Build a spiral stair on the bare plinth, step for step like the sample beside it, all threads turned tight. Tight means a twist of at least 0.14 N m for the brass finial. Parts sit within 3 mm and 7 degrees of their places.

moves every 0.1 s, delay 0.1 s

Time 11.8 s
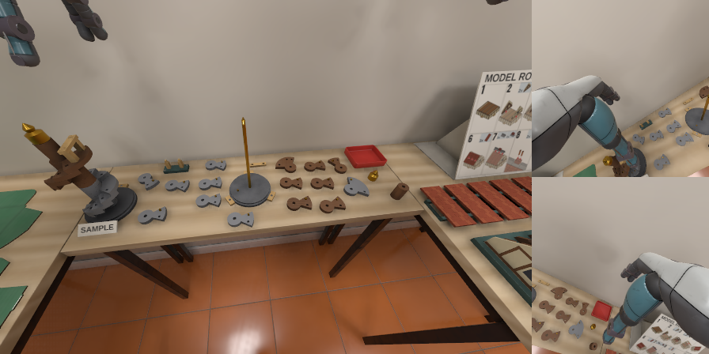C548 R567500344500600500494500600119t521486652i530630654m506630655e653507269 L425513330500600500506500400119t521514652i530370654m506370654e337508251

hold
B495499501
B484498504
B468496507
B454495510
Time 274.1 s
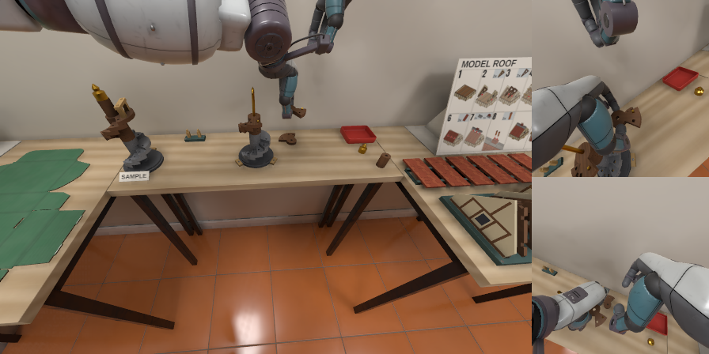C548 R528530383474595483492516598027t524526634i525590636m509555593e631501294 L513560377513599499477502403018t524469633i525416635m509445579e394494307

L474458498499519500500e469499482
L465464498499519499500e465504480
L459471497499518499500
L459482497499515500500
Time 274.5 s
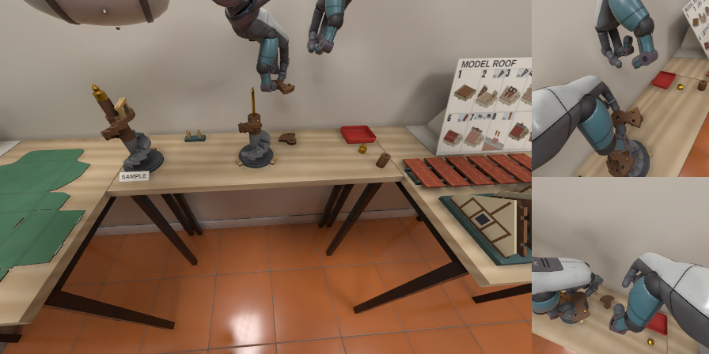C548 R528530383474595483492515598027t524526634i525590636m509555593e631501295 L500545375512599495452502412018t524469633i525416635m509445579e380495299

L465492497499511500500
L477500499499507500500
L488506500
L496506500499501500500
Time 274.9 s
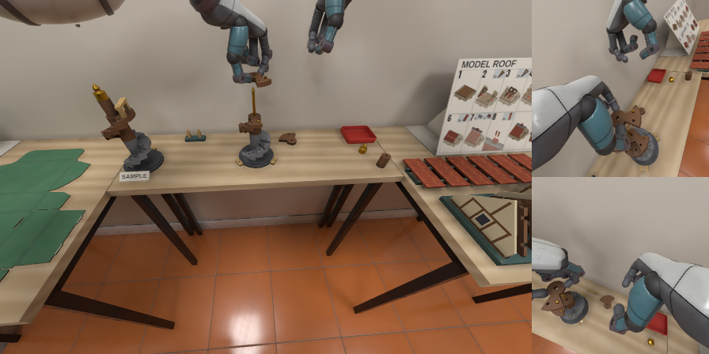C548 R528530383474595483492515598027t524526634i525590636m509555593e632501295 L489543375512599493442501418018t524469633i525416635m509445579e372500295

L499504500
hold
hold
hold
L499505500499500499500e499500499
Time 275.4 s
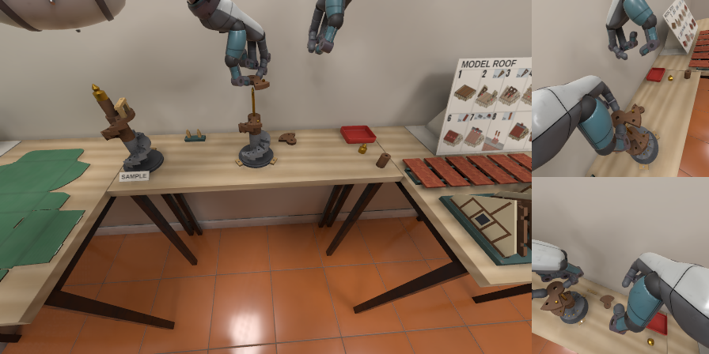C548 R528530383474595483492516598027t524526634i525590636m509555593e631501295 L489544375512599493442501419018t524469633i525416635m509445579e372501295

L499509500498500498500
L499514501
L500519501
L500530500
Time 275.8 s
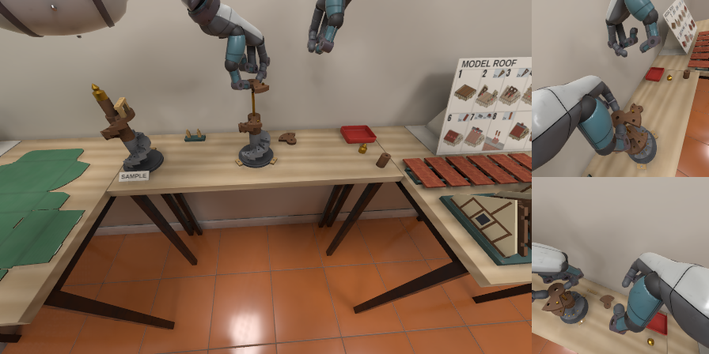C548 R528530383474595483492516598027t524526634i525590636m509555593e631501295 L489548375514599491442501419018t524469633i525416635m509445579e371503295

L500537500e498514503
L500537500e497514502
L500531500e498512502
L500522500e498509501
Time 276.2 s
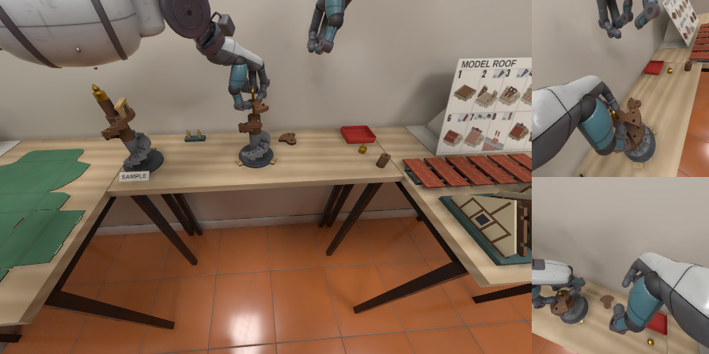C548 R528530384474595483492516598027t524526634i525590636m509555593e631501295 L489563375514599491442501419018t524469633i525416635m509445579e370510296

L500513500e498506500
L500506500e498502499
L500504500
hold
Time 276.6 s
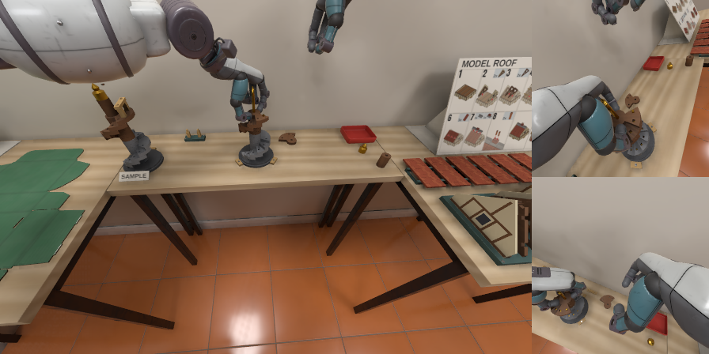C548 R528530383474595483492516598027t524526634i525590636m509555593e631501295 L489568375514599491442501419018t524469633i525416635m509445579e370510297

hold
L500502500
hold
Lt501496498i501506498m500499499
L500501500t500499500i500502500m500499500
L500500500t500501500i500499500m500501500
Lm500501501
Lt500501500
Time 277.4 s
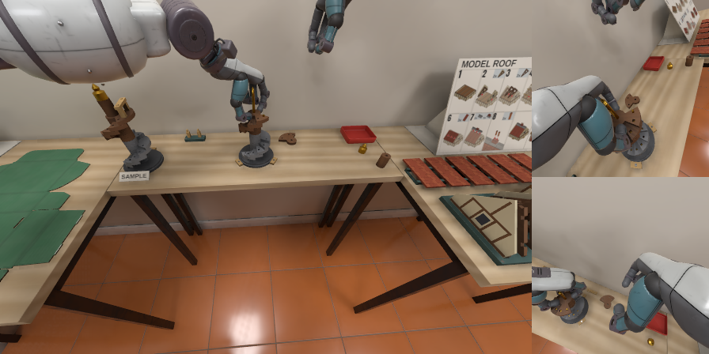C548 R528530383474595483492516598027t524526634i525590636m509555593e631501295 L489568375514599491442501419019t524470633i525414635m509445579e370511297

Lt500501500i500499500
Lt500504500i500497500
Lt500506500i499494500m500500504
Lm500500507
Lt500501500i500498500m500501509
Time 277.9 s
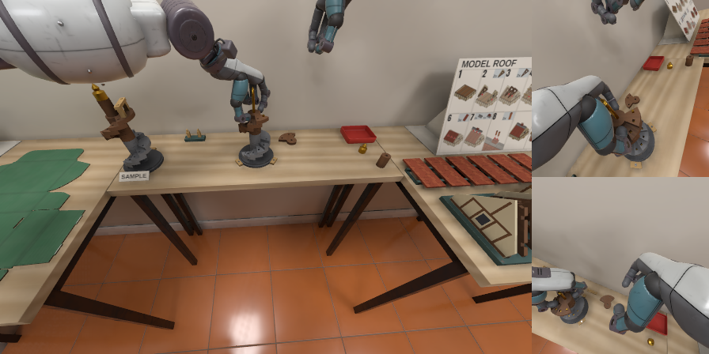C548 R528530383474595483492516598027t524526634i525590636m509555593e631501295 L489568375514599491442501419028t524476633i525409636m509446583e370511297

Rt500498504i499504505 Lm500500508
Rt500489514i497515515 Lm500500506
Rt500476519i497529517 Lt500499500
Rt500469514i498532510
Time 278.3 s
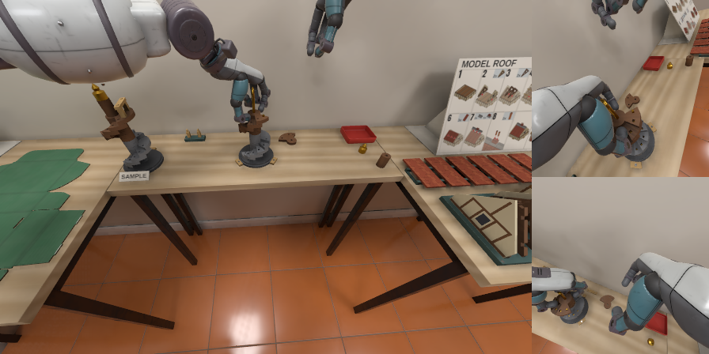C548 R528530383474595483492516598047t524514648i521608651m509555593e631501295 L489568375514599491442501419027t524475633i525409636m509446592e370511297

Rt499474505i500518503
Rt498486499i501508499 Lm500500501
Rt498493498
hold
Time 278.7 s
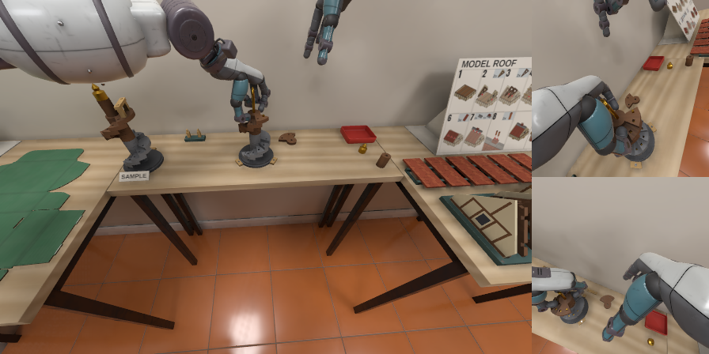C548 R528530383474595483492516598083t522488652i522629653m509555593e631501295 L489568375514599491442501419026t524474633i525409636m509446593e370511297

R500501500t499504501i500499500
R499506501500498500500t499509501i500496501 L499494501
R498514503501496499500t499512501i499493501 L495487502
R496527506502492498500t500511500i500491501 L482484503500502500500
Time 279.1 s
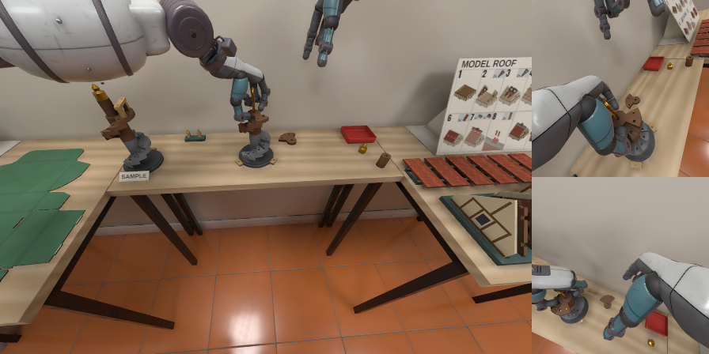C548 R528533384475595483489515598074t521496653i522624654m509555593e631502295 L488565375513599491442501419026t524474633i525409636m509446593e369510296

R494538508504489498500t500510500i500490501e500515505 L467486502500503500500e481501484
R492546510504487498500t500510500i500490500e500519506 L459494490500505500500e473504476
R491548510505486498500t500505500i500490500e499521507 L460500473500508500500e467508469
R492549510505485499500t500504500i500496500e499525508 L463505462500510500500
